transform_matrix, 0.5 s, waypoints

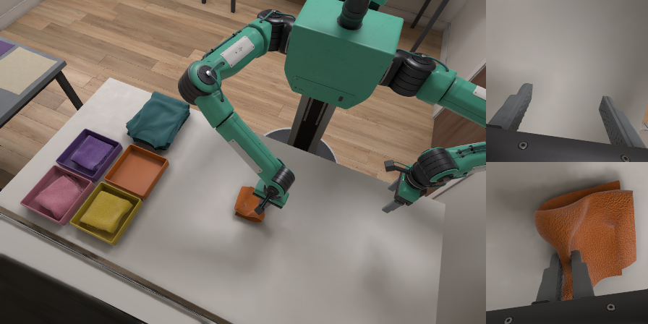R 557 -45 55, 1 -14 -99, -2 -99 14, 11. L 435 327 203, 8 -10 -99, -99 9 -9, 79. Base. Camera 973 9 1049, -47 -17 -86, -40 92 4
right matrix: 1.000 -0.021 0.007 0.557 -0.020 -0.989 -0.144 -0.045 0.010 0.144 -0.989 0.055; gripper: 0.011
left matrix: -0.097 -0.992 0.084 0.435 -0.991 0.088 -0.104 0.327 0.096 -0.093 -0.991 0.203; gripper: 0.079
base: 0.000 0.000 0.000

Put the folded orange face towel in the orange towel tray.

right matrix: 1.000 -0.016 0.006 0.604 -0.016 -1.000 -0.004 -0.062 0.006 0.003 -1.000 0.197; gripper: 0.008
left matrix: -0.097 -0.992 0.084 0.435 -0.991 0.088 -0.105 0.327 0.096 -0.093 -0.991 0.203
